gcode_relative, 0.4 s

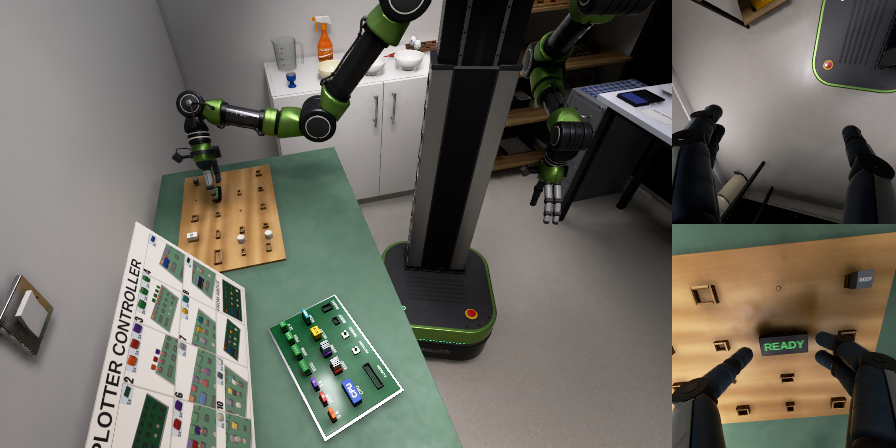R 220 -748 901, -1 -1 -100, -93 -36 2, 69, tips 0 -44 145, 12 42 146, -12 42 147. L 163 220 833, 37 0 -93, -93 0 -37, 126, tips 0 75 145, 12 -74 147, -12 -74 147. Base. Camera 1067 -228 1594, -71 -13 -69, -14 99 -4

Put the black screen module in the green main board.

T1 G91 G1 X0.1 Y0.6 Z-13.9 A0.0 B0.0 C-0.2 S68.6
